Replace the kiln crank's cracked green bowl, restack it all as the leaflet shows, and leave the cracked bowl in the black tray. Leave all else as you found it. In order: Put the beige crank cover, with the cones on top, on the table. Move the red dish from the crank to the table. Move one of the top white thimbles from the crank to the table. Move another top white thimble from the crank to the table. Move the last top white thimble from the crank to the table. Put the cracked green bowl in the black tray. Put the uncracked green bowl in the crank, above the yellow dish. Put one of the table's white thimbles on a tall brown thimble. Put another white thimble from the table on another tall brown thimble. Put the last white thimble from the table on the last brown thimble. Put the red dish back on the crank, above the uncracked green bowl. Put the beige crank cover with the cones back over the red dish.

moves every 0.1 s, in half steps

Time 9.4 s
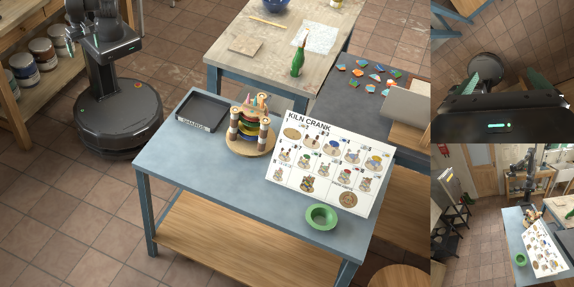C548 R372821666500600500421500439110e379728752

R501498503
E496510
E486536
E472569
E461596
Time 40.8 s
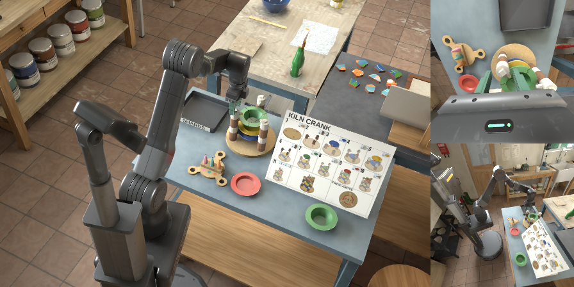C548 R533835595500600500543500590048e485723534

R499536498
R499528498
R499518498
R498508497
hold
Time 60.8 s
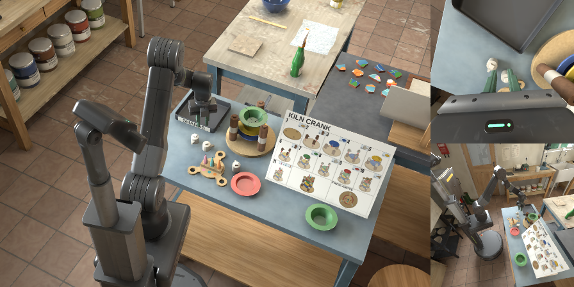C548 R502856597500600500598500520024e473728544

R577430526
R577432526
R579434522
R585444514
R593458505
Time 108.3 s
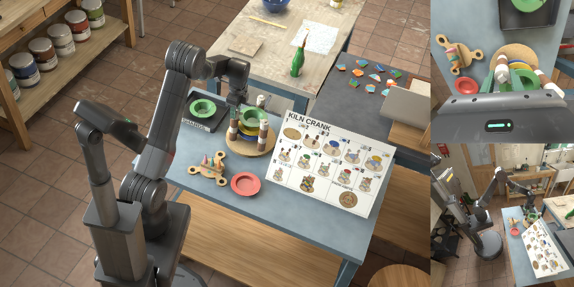C548 R533841595500600500543500590033e487726537

hold
R499498498500502500515
hold
hold
hold
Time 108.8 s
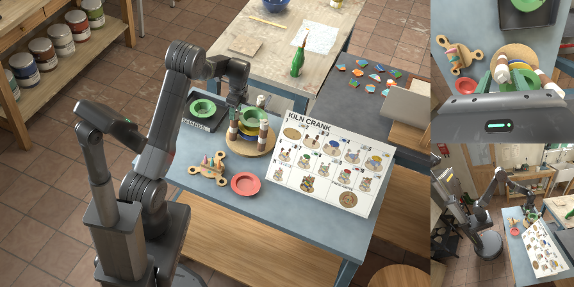C548 R533841594500600500544500590048e487726537

R499490498
R499470498
R498452497502500499490
R498444491
R501454479
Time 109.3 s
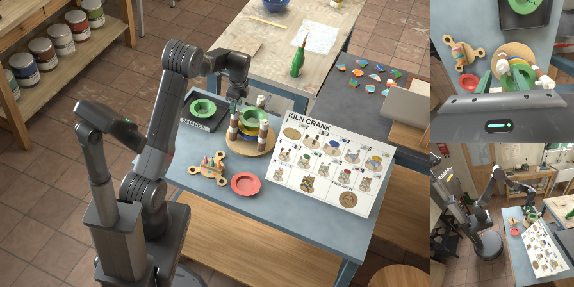C548 R533830593501600501544499590048e485722533

R506482457
R510506436
R514522418
R516534408500498500500
R516544408
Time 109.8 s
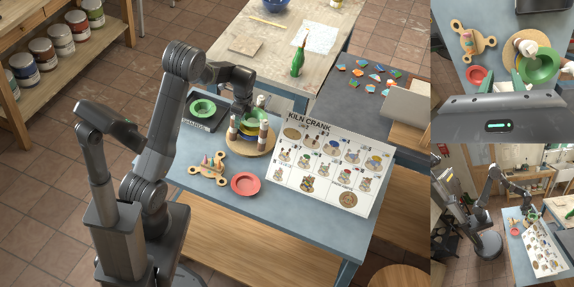C548 R537835573500600501543499590038e486717524

R513552413
R512560419
R513566423
R512570424
R512570424
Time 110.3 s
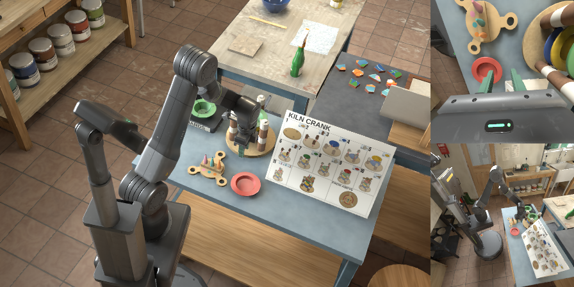C548 R541851554500600501543499590038e495719522

R512568424
R513566429
R510560436
R506550449
R502538470
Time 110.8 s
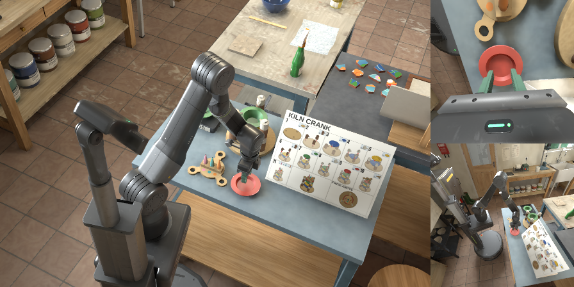C548 R544870535500600501543499590038e507726523

R501524489
R498510497
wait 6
R497498500
hold
hold
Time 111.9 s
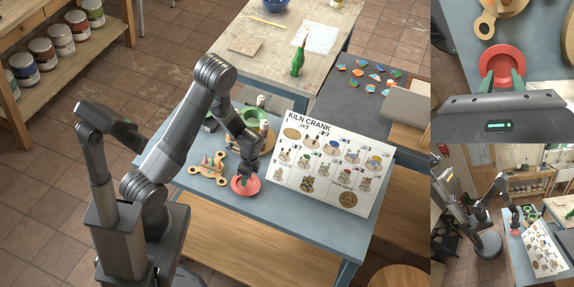C548 R544872535500600500543499590038e509729524

R497516500500498500500
R497532500
R498532501
R499522498500500500514
R499512498500502500500
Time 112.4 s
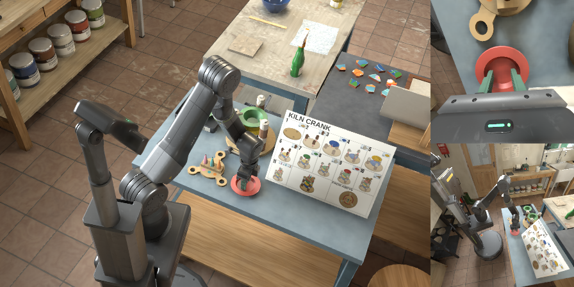C548 R544879535500600500542500591038e513733527

hold
hold
hold
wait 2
R497478500
R497454505
